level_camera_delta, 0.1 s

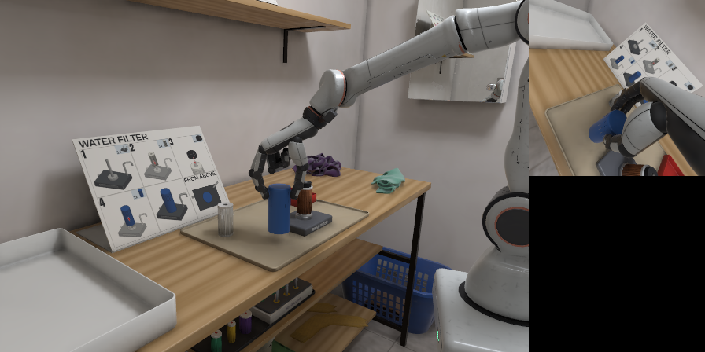R 44 278 927, 1 100 0, -98 1 17, 49, tips 22 31 176, 34 101 178, 9 102 177, -14 61 80, -31 59 73. Base. Camera 1240, 0 25 97, 100 -2 0

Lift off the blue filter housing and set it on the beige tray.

R500505500500500499486t502526494i498486497m500487496r500501500l501500500 B500500500
